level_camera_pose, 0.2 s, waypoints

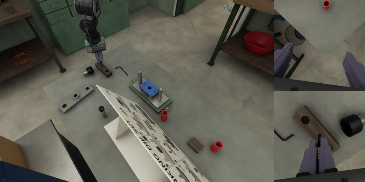R -230 546 646, 0 100 0, -98 0 -18, 8. L 402 319 161, -14 99 -8, 27 11 96, 94. Base. Camera 627, -4 79 61, 100 5 0
R442636411500600500402500482008 L601580290486599492527511596094 B500500500

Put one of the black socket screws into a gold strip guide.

R445629409500600500403500475000
